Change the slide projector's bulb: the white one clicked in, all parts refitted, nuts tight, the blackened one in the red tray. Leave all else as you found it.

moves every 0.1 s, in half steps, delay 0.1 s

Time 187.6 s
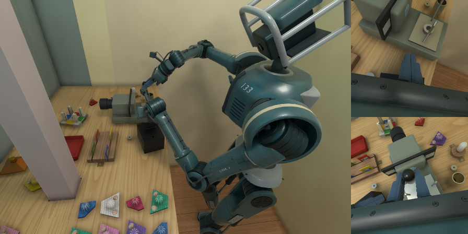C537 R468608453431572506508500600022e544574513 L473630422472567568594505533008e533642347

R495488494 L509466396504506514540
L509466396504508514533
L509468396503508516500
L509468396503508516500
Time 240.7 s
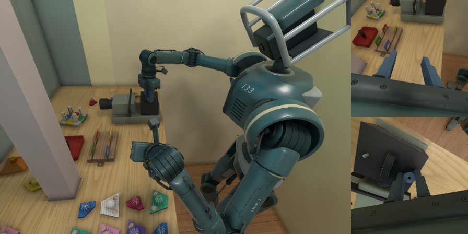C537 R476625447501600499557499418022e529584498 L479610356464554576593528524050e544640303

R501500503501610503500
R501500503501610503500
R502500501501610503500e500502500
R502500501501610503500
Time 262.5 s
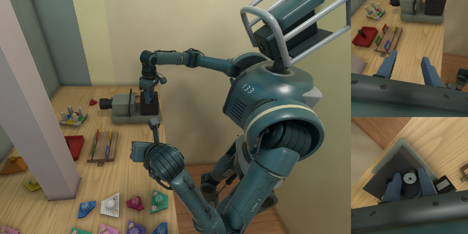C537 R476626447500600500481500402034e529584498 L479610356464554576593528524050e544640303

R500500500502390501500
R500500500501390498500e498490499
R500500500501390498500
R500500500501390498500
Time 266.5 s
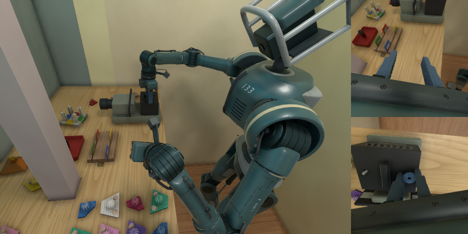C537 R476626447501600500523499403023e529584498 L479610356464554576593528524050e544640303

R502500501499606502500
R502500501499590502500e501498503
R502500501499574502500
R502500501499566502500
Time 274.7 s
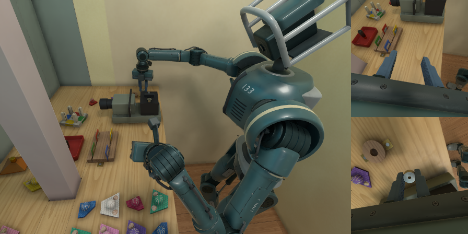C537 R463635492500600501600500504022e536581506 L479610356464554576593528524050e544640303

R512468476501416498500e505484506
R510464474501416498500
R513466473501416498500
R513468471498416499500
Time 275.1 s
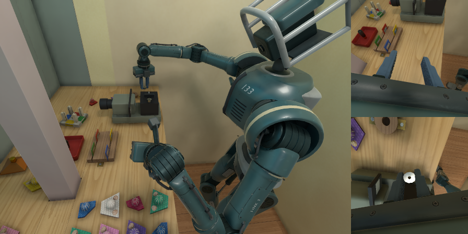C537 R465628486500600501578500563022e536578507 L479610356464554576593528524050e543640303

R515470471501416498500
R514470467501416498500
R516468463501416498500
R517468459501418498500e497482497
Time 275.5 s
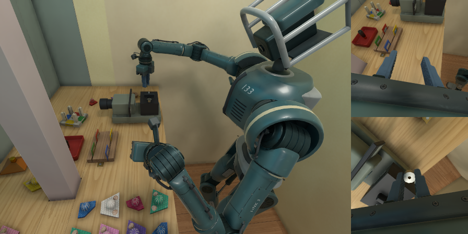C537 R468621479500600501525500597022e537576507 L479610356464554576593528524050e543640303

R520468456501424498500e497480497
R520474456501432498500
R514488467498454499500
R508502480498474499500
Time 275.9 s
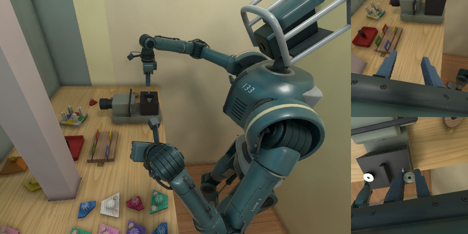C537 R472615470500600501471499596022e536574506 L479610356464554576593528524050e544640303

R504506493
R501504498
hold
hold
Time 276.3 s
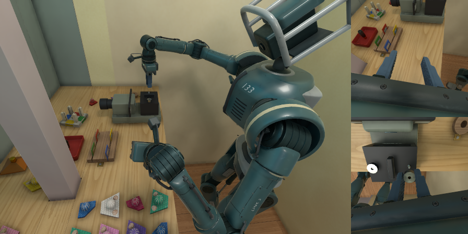C537 R473616468500600500465500594022e536574506 L479610356464554576593528524050e544640303

hold
R500502500500498500500
R500504500
R500508500
R500512500
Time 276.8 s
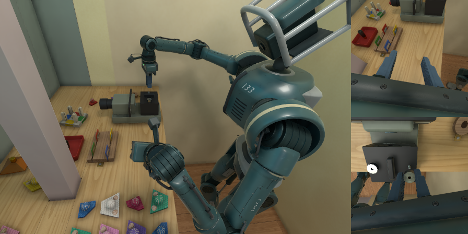C537 R473616468500600500464500593022e536575506 L479610356464554576593528524050e544640303

R500512500
R500512500
R500510500
R500510500
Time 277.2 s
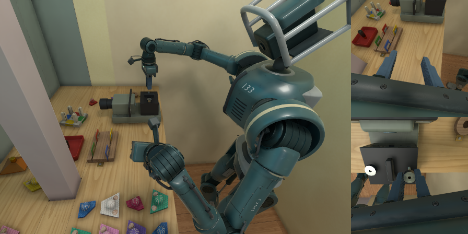C537 R473619468500600500464500593022e536576506 L479610356464554576593528524050e544640303

R500510500
R500512500
R500512500
R500512500
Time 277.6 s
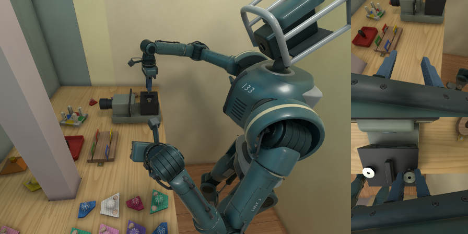C537 R473621468500600500464500593022e536577506 L479610356464554576593528524050e544640303

R500510500
R500510500
R500510500
R500510500
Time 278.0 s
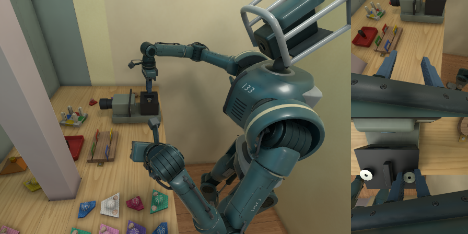C537 R473624468500600500464500593022e536578506 L479610356464554576593528524050e544640303

R500508500
R500506500
hold
hold
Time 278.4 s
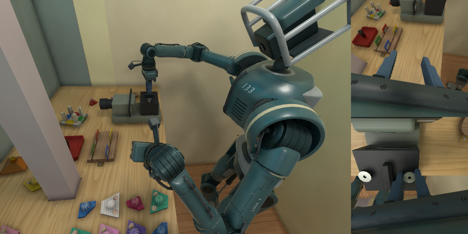C537 R473625468500600500464500593022e536578506 L479610356464554576593528524050e544640303

R500500500
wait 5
R500500500502546501500
R502500501502592501500
R502500501501608503500
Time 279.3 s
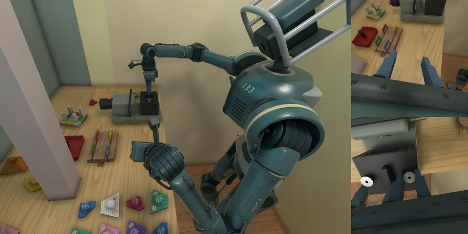C537 R473625468500600500497500600022e536579506 L479610356464554576593528524050e544640303

R500500500501610503500e500498500
R500500500501610503500
R500500500501610503500
R500500500501610504500
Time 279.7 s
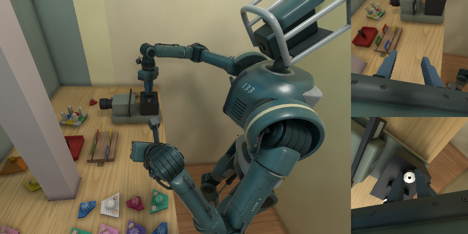C537 R473625469501600500571499570022e536579506 L479610356464554576593528524050e544640303

R500500500501610504500e503498503
R500500500501610504500
R500500500499612504500
R500500500499612504500
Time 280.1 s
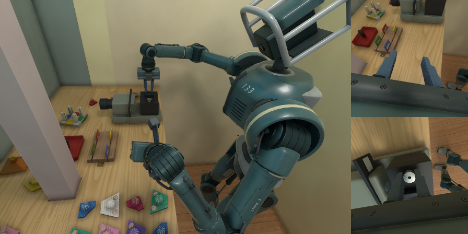C537 R473625469501600501600499495022e536580506 L479610356464554576593528524050e544640303

R500500500501610504500
R500500500501610504500e505502504
R500500500501610504500
R500500500501610504500
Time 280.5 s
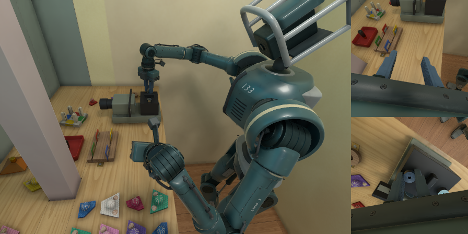C537 R473625469501600500564499423022e536580506 L479610356464554576593528524050e544640303

R500500500501610504500e503498503
R500500500501610504500
R500500500503610505500
R500500500503612505500
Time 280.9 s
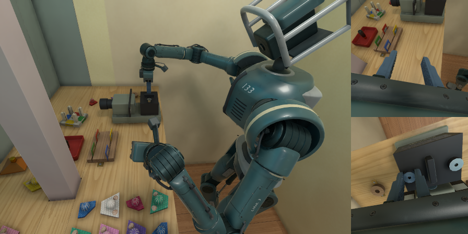C537 R473625468501600500487500401022e536581506 L479610356464554576593528524050e544640303

R500500500501610504500
R500500500501610504500e500502500
R500500500501610504500
R500500500501610504500
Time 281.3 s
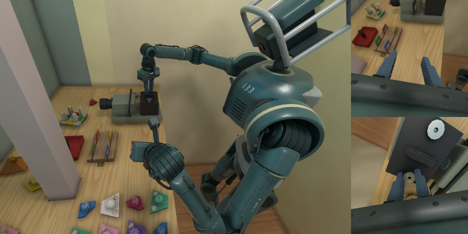C537 R473625468500600501418501443022e536582506 L479610356464554576593528524050e544640303

R500500500499610504500e500502500
R500500500499612504500
R500502500499612504500
R500500500501610504500e505504504
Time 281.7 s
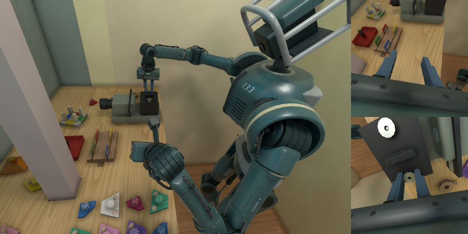C537 R473625468501600501403501522022e535583505 L479610356464554576593528524050e545640303

R500502500499602504512
R500500500499566504500
R500500500501520503500
R499500502501460503500
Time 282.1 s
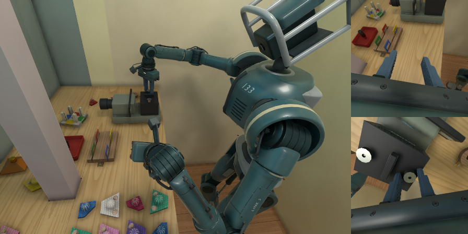C537 R473625468501600500424500566034e536583505 L479610356464554576593528524050e544640303

R500500500500412500500e501492503
R500500500501394498500
R500500500501390498500
R500500500501390498500
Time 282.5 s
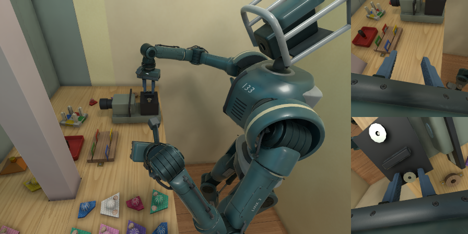C537 R473625468500600501400500499034e536582506 L479610356464554576593528524050e544640303

R500500500501390498500
R500500500501390498500e501490503
R500500500501390498500
R500500500501390498500
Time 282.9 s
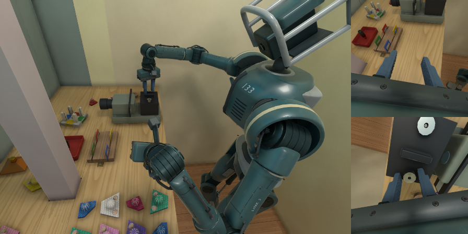C537 R473625468500600500433500426034e536581506 L479610356464554576593528524050e544640303

R500500500501390498500
R499500502501390498500
R499500502501390498500e498492499
R500500500501390498500
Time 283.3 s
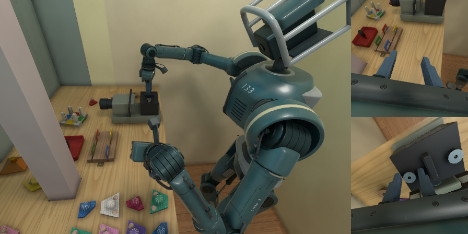C537 R473625469500600500509500400034e536581506 L479610356464554576593528524050e544640303

R500500500501388498500
R500500500503388499500
R500500500503390499500
R501500498501390498500e498492499
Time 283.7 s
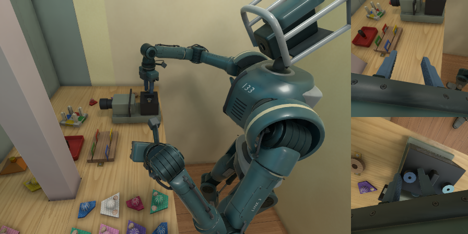C537 R473625469500600501580501440034e536581506 L479610356464554576593528524050e544640303

R500500500501390496500
R500500500501390498500
R500500500501390498500
R500500500501390498500
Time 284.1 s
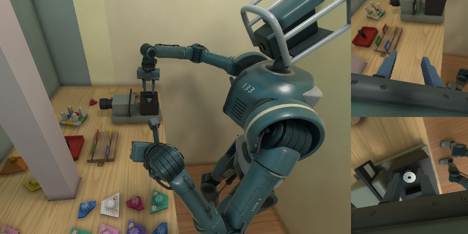C537 R473625468500600500598500518034e536580506 L479610356464554576593528524050e544640303

R500500500501390498500
R500500500501390498500e503492503
R500500500501390498500
R500500500501390498500
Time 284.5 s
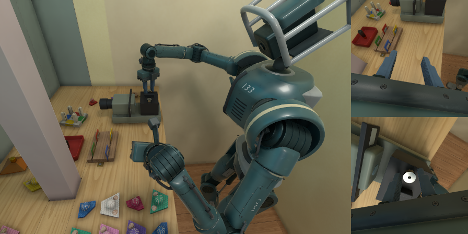C537 R473625468500600500553500585034e536579506 L479610356464554576593528524050e544640303

R500500500501390498500
R500500500501390498500
R500500500501396498479
R500500500500432500500e503492503
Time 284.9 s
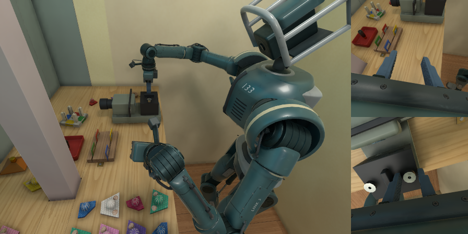C537 R473625468500600500475500597030e536579506 L479610356464554576593528524050e544640303

R500500500500474500500
R500498500
R500498500500500500500
hold
hold
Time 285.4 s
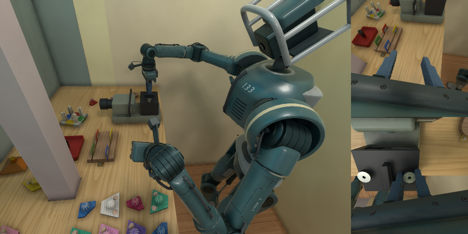C537 R473625468500600500464500593022e536578507 L479610356464554576593528524050e545640303

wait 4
R500496500
hold
hold
R500496500500546500500
R500496500499592502500
R500496500499608502500
R500496500499610502500
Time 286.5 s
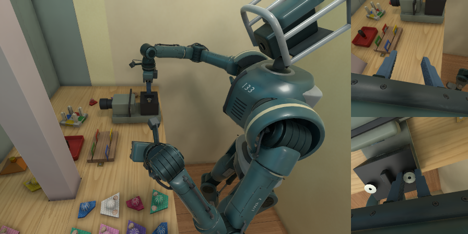C537 R473625468501600500517500599022e536579506 L479610356464554576593528524050e545640303

R500496500501610504500e503496503
R500496500501610504500
R500496500499610502500
R500496500499610502500
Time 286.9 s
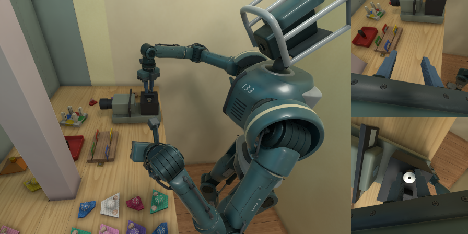C537 R473625468501600501584499554022e536579506 L479610356464554576593528524050e544640303

R500496500499612504500e500500500
R500496500499612504500
R500496500499610504500
R500496500499610504500e503500503
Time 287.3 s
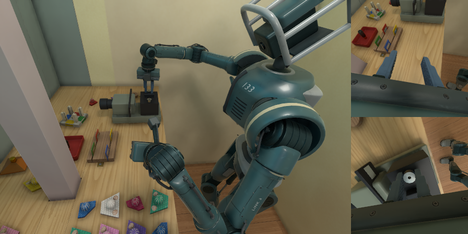C537 R473625468501600501597499474022e536580506 L479610356464554576593528524050e545639303

R500496500499610504500
R500498500501610504500
R500498500501610504500
R500498500501610504500e503496503
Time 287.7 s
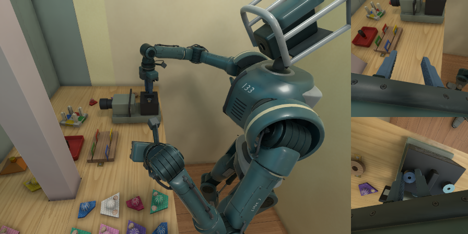C537 R473625468501600500547500412022e536581506 L479610356464554576593528524050e544640303

R500498500501610504500
R500498500501610503500
R500498500501612503500
R500498500501612503500
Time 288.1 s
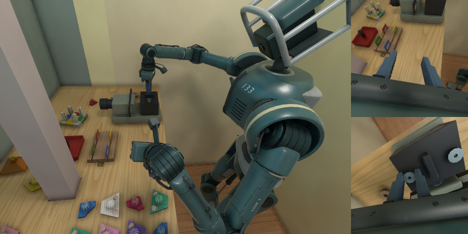C537 R473625468501600500466500406022e536581506 L479610356464554576593528524050e544640303

R500498500501610503500e500498500
R500498500501610503500
R500498500501610504500
R500498500501610504500
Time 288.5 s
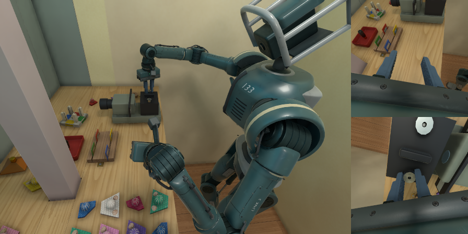C537 R473625468500600501408501461022e536582506 L479610356464554576593528524050e544640303

R500498500499610502500e500500500
R500498500499610504500
R500498500499610504500
R500498500499604504512
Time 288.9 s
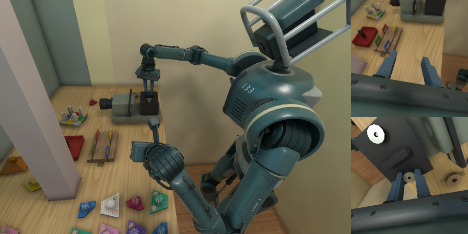C537 R473625468501600501409500542022e536583505 L479610356464554576593528524050e544640303

R500498500499568504500
R503500499499518502500
R500500500500460500500e501490503
R500500500501414498500
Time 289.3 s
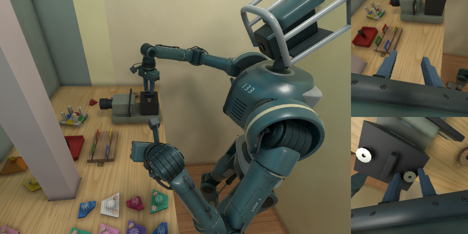C537 R473625468500600500417500556034e536583506 L479610356464554576593528524050e544640303

R500500500501394498500
R500502500501390498500
R500500500501388498500
R500500500501388498500
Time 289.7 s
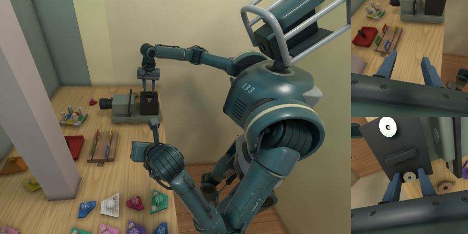C537 R473625468500600500402500478034e536582506 L479610356464554576593528524050e544640303

R500500500501390498500e503494503
R500500500501390498500
R500500500501390498500
R500500500501390498500
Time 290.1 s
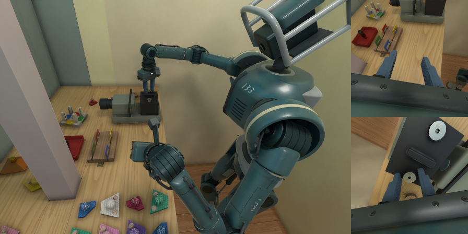C537 R473625468500600500450500413034e536582506 L479610356464554576593528524050e544640303

R500500500501390498500e498492499
R500500500503390499500
R499498502503390499500
R500500500501390498500
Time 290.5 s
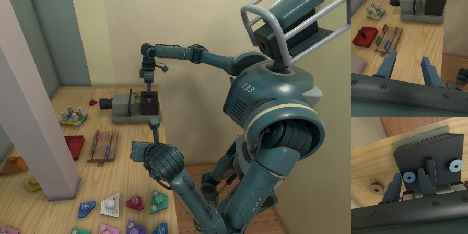C537 R473625468500600501530501405034e536581506 L479610356464554576593528524050e544640303

R500500500501390498500
R500500500501390496500e500494500
R500500500501390496500
R500500500501390498500
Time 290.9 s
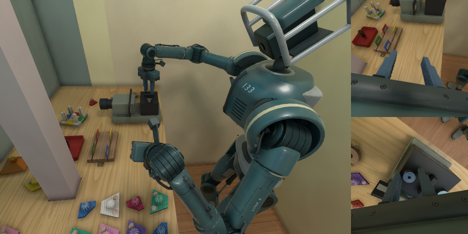C537 R473625468500600501590500457034e536580506 L479610356464554576593528524050e544640303

R500500500501388498500
R500500500501388498500e503492503
R500500500501390498500
R500500500501390498500
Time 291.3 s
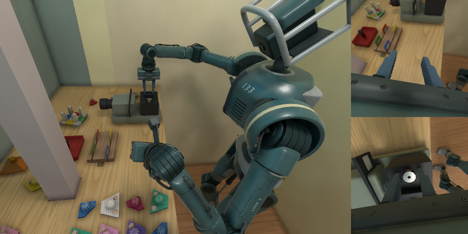C537 R473625468500600501592500538034e536579506 L479610356464554576593528524050e544640303

R500500500501390498500
R500500500501390498500
R500500500501390498500
R500500500501390498500e503490503
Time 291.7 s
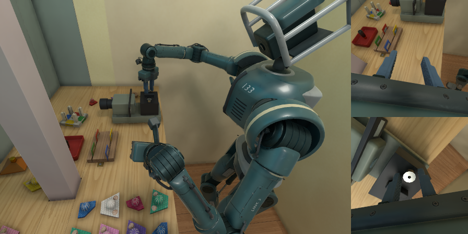C537 R473625468500600501534499594034e536579506 L479610356464554576593528524050e544640303

R500500500501390498500
R500498500501398498479
R500500500501434498500
R500500500500474500500
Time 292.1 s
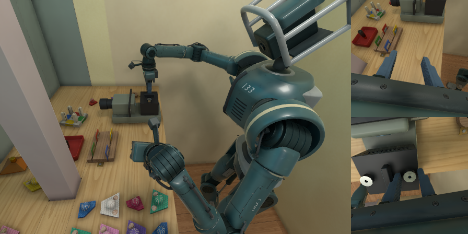C537 R473625468500600501467499594024e536578506 L479610356464554576593528524050e544640303

R500500500500494500500
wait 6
R500502500
hold
hold
R500502500499546502500
